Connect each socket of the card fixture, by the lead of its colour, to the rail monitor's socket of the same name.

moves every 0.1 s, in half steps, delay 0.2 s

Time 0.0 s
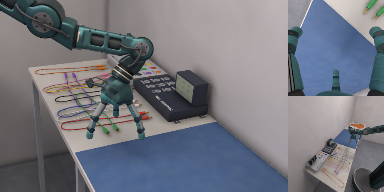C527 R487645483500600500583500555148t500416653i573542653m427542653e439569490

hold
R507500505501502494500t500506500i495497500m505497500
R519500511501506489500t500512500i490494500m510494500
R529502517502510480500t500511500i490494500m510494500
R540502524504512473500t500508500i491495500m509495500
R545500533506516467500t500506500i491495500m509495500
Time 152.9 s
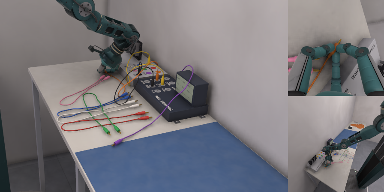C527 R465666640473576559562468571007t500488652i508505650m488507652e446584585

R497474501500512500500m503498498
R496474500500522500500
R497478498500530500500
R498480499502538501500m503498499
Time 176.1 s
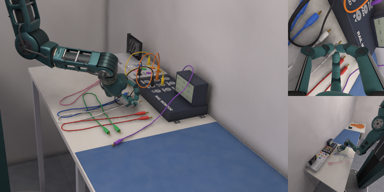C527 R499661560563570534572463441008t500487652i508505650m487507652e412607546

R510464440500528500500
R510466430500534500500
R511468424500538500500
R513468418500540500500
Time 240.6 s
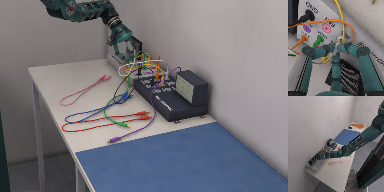C527 R493651639540591503452518586007t500488652i510506651m490506652e427588597

R500510500
R500512500
Rt500512494i487492492m516491490
Rt500514492i485491490m518490488
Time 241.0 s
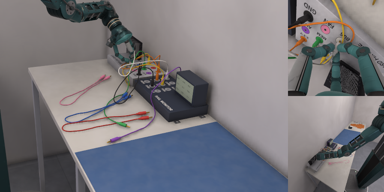C527 R493652639541591503452518586007t500488652i510506651m490506652e427587598

Rt500515492i483490489m520488487
hold
R501508498t500515492
hold
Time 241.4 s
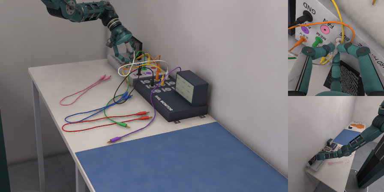C527 R493652639541591503452518586007t500488652i510506650m490506652e427587598

hold
hold
hold
hold
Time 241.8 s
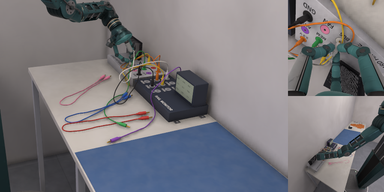C527 R493652639541591503452518586007t500488652i510506650m490506652e427587598

hold
hold
hold
hold
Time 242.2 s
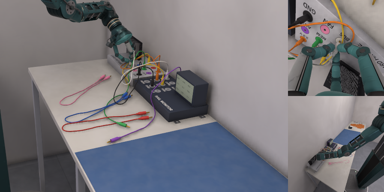C527 R493652639541591503452518586007t500488652i510506650m490506652e427587598

hold
hold
hold
R501512498
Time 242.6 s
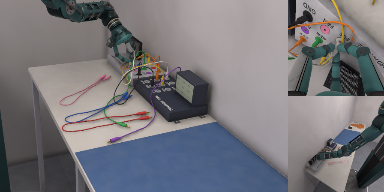C527 R493652639541591503452518586007t500488652i510506650m490506652e427587598

R501518498
R501520498
R500518500
R501522498
R503524499
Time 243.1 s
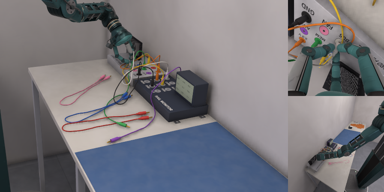C527 R493653639541591503452518586007t500488652i510506650m490506652e428586598

R503528499
R503530499
hold
hold
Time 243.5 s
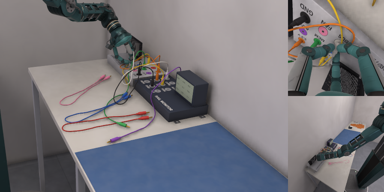C527 R493655639541591504452518586006t500488652i509505649m490506652e428585600

hold
R503510499t500514493i487492493m517490489
R500502500500500500500t500505496i495497497m508495494
R500502500t500496500i504502502m497502500
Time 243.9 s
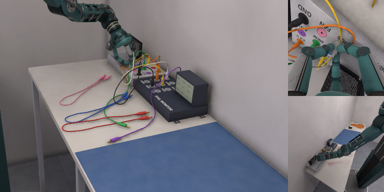C527 R493655639541591503452518586006t500488652i509505649m490506652e428585599

R500502500t500493501i508504503m493504501
R498496499t500493501i509505503m493504501
R494488498i507504503
R492478497t500499500i505503502m498501500
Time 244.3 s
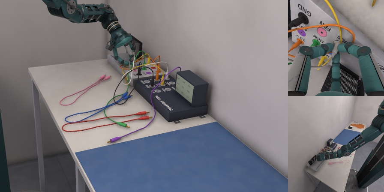C527 R493655639541591503452518586016t500482652i513508651m486508652e427587599

R492466497501500498500i501501501
R485458493512502496500t500501500i499499499
R475456486524504492500
R466460478543508489500
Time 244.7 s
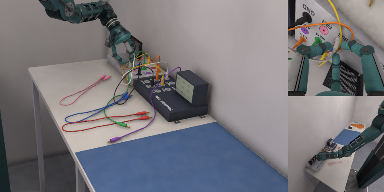C527 R491651639541591504452518586025t500480653i519511653m483510652e426589596

R461464475556512491500
R459468464566520498500
R459468449573530505500
R465474437573538512500
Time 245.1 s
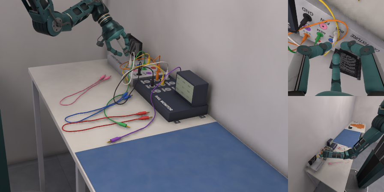C527 R484641635548582531459490591023t500480652i517510652m483510652e413603575

R476484430570546521500
R486492429565552528500t500505500i496498500m504498500
R490496431560556532500
R493496434556556534500t500505500i496498500m504498500
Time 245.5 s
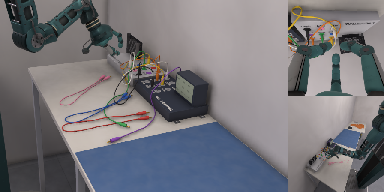C527 R477636622554564554491440580023t500481653i517510652m483510652e402608555

R495498435554558535500t500505500i496497500m504498500
R495498435553560536500t500505500i496498500m504498500
R495496435550562537500t500505500i496497500m504498500
R495502435547562538500t500505500i495497500m504497500
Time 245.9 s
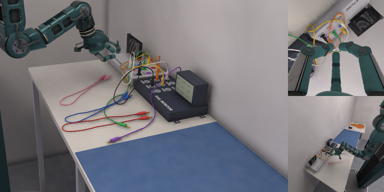C527 R476635609562556555531418548012t500487653i513508653m487508652e396608548

R496512436546562539500t500505500i495497500m504497500
R498528444543560544500t500504500i495497500m505497500
R501548458539554549500t500502499i497498499m503498499
R506562473534546551500t500506497i493496496m506497496
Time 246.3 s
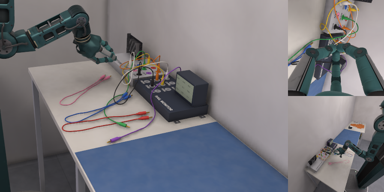C527 R475636593569558543568427488001t500493653i508505653m492505653e386608546

R506568487529536547500m506496496
R509564489519520536500
R518556480508500517500
R526546471502482504500
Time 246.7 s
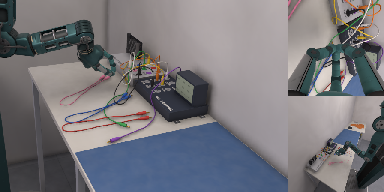C527 R476650587559571538579462451000t500493653i507504653m493504653e391608549

R532536466500470500500
R538522460498466499500
R543512456497468501500t500508496i491495495m509495495
R541504460499476502500t500514492i483490489m516491490
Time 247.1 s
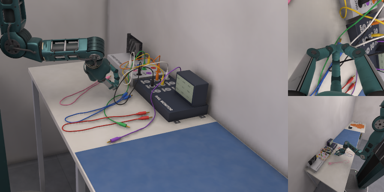C527 R480658582551573546585466460000t500493653i507504653m493504653e400608550

R532502469499486502500t500519489i478487484m522488485
R518502480498494499500
R507500493498498499500
hold
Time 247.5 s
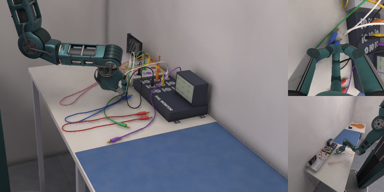C527 R489660574541573555591466476000t500494653i506503653m494504652e416606547

hold
hold
hold
R505502508503504499500t500515492i483490488m516491489
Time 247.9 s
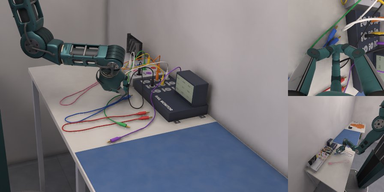C527 R489660573541573554591466477000t500494653i506503653m494503652e417606547

R506504516504508498500t500512494i486492491m513492492
R509510520505512496500t500511494i488493492m511494493
R509512520505512496500t500510495i489494493m510494494
R506516513504508498500t500509496i491495495m509495495
